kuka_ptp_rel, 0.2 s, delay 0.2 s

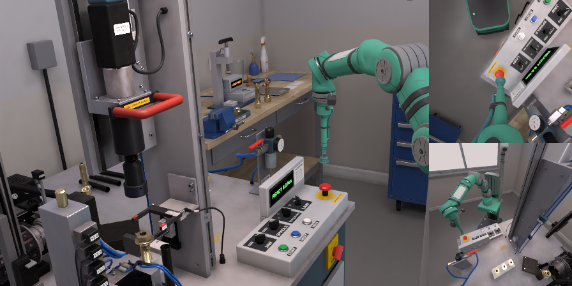R joints -4 28 9 68 -26 90 -23, 683 40 1031, 0 0 -100, 0 100 0, 40. Torso joints 536. Camera -612 600 1618, 93 -15 -34, -18 -98 -8

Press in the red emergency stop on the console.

PTP_REL {A1 0.09, A2 -0.03, A3 1.06, A4 0.91, A5 0.98, A6 -2.48, A7 0.89}
